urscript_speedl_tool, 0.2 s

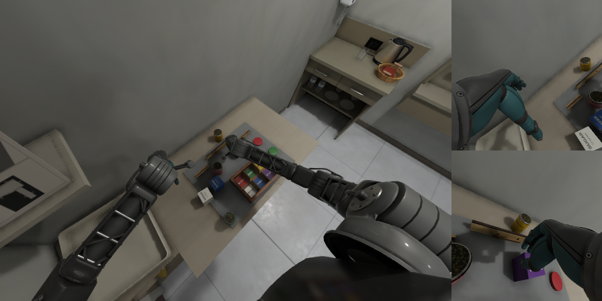R 30 823 455, 6 100 6, -33 -3 94, 20, tips 15 29 124, 24 64 125, 6 64 125, -10 40 66. L -210 571 229, 0 100 0, 55 0 -83, 96, tips 15 12 123, 21 -106 124, 4 -106 125, -13 -107 122. Base. Camera 928, 0 88 47, 100 0 0

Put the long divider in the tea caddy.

speedl(in_tool([0.073, 0.100, 0.017, -0.05, 0.17, -0.69]), a=5) # right
rq_move(201) # right
set_thumb([0.000, 0.000, 0.000]) # right
set_index([0.000, 0.000, 0.000]) # right
set_middle([0.000, 0.000, 0.000]) # right
set_ring([0.000, 0.000, 0.000]) # right
speedl(in_tool([0.000, 0.000, 0.000, 0.00, 0.00, 0.00]), a=5) # left
rq_move(0) # left
set_thumb([0.000, 0.000, 0.000]) # left
set_index([0.000, 0.000, 0.000]) # left
set_middle([0.000, 0.000, 0.000]) # left
set_ring([0.000, 0.000, 0.000]) # left
set_base([0.000, 0.000, 0.00])
